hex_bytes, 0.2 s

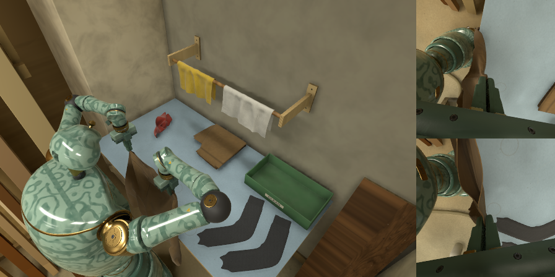R -180 905 595, -2 100 -2, 72 3 70, 4. L -411 885 836, 4 100 -8, 71 3 70, 2. Base. Camera 1158, -2 70 71, 100 2 0

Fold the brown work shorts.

7FC9248EB7CC7F87FFF3281694E8E67C2826807F3A800800800
